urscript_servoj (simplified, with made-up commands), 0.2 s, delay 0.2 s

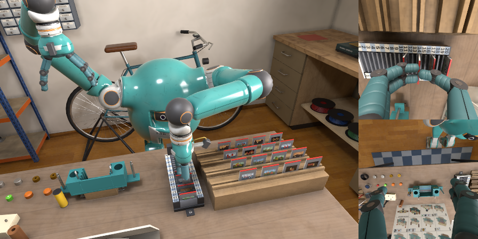R joints 45 143 22 93 -32 115 123, 311 -310 324, 0 0 -100, 0 100 0, 126, tips 0 -75 146, 12 74 147, -12 74 147. L joints 135 41 -82 82 -71 92 70, 526 -2 65, 0 -1 -100, 100 -1 0, 0, tips 0 9 128, 12 -6 130, -12 -6 130. Torso joints 351. Base. Camera 1010 -64 598, -83 11 -55, 17 98 -6
right: servoj([0.7921, 2.4898, 0.3864, 1.6160, -0.5500, 2.0089, 2.1522])
right: rq_move(0)
right: set_thumb([0.000, -0.075, 0.146])
right: set_index([0.012, 0.074, 0.147])
right: set_middle([-0.012, 0.074, 0.147])
left: servoj([2.3507, 0.7211, -1.4381, 1.4301, -1.2394, 1.5990, 1.2133])
left: rq_move(255)
left: set_thumb([0.000, 0.009, 0.128])
left: set_index([0.012, -0.006, 0.130])
left: set_middle([-0.012, -0.006, 0.130])
set_torso([0.351])
set_base([0.000, 0.000, 0.0000])

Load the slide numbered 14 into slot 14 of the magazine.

left: servoj([2.3468, 0.7225, -1.4392, 1.4355, -1.2431, 1.5947, 1.2157])
left: set_thumb([0.000, 0.004, 0.125])
left: set_index([0.012, -0.001, 0.127])
left: set_middle([-0.012, -0.002, 0.128])
set_base([0.000, 0.000, -0.0001])
